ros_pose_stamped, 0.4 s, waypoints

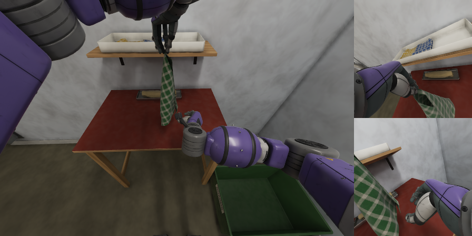R 497 -29 183, 65 50 -57, 61 -79 0, 32, tips 15 23 124, 21 70 126, 4 70 125, -12 71 122. L 593 38 446, 9 7 -99, -77 -63 -12, 0, tips 15 -44 124, 22 -51 125, 4 -51 126, -13 -47 122. Base. Head 0 46. Camera 104 0 581, 70 0 -72, 0 -100 0
right_pose: {position: {x: 0.4965, y: -0.0293, z: 0.1830}, orientation: {x: -0.838, y: -0.287, z: -0.439, w: 0.148}}
right_gripper: {position: 0.0322}
right_thumb: {thumb_x: 0.0151, thumb_y: 0.0231, thumb_z: 0.1244}
right_index: {index_x: 0.0208, index_y: 0.0702, index_z: 0.1255}
right_middle: {middle_x: 0.0041, middle_y: 0.0704, middle_z: 0.1254}
right_ring: {ring_x: -0.0122, ring_y: 0.0710, ring_z: 0.1219}
left_pose: {position: {x: 0.5934, y: 0.0383, z: 0.4456}, orientation: {x: -0.901, y: 0.429, z: -0.026, w: 0.053}}
left_gripper: {position: 0.0000}
left_thumb: {thumb_x: 0.0155, thumb_y: -0.0439, thumb_z: 0.1243}
left_index: {index_x: 0.0219, index_y: -0.0508, index_z: 0.1255}
left_middle: {middle_x: 0.0040, middle_y: -0.0505, middle_z: 0.1256}
left_ring: {ring_x: -0.0128, ring_y: -0.0470, ring_z: 0.1218}
base: {forward: 0.0000, left: 0.0000, turn_left: 0.000}
head: {pan: -0.001, tilt: 0.798}

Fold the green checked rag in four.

right_pose: {position: {x: 0.5011, y: -0.0246, z: 0.1808}, orientation: {x: -0.841, y: -0.280, z: -0.441, w: 0.144}}
right_gripper: {position: 0.0323}
right_thumb: {thumb_x: 0.0152, thumb_y: 0.0230, thumb_z: 0.1244}
right_index: {index_x: 0.0208, index_y: 0.0698, index_z: 0.1257}
right_ring: {ring_x: -0.0122, ring_y: 0.0702, ring_z: 0.1219}
left_pose: {position: {x: 0.5934, y: 0.0380, z: 0.4455}, orientation: {x: -0.901, y: 0.429, z: -0.026, w: 0.053}}
left_thumb: {thumb_x: 0.0173, thumb_y: -0.0658, thumb_z: 0.1146}
left_index: {index_x: 0.0201, index_y: -0.0391, index_z: 0.1205}
left_middle: {middle_x: 0.0047, middle_y: -0.0429, middle_z: 0.1217}
left_ring: {ring_x: -0.0127, ring_y: -0.0477, ring_z: 0.1218}
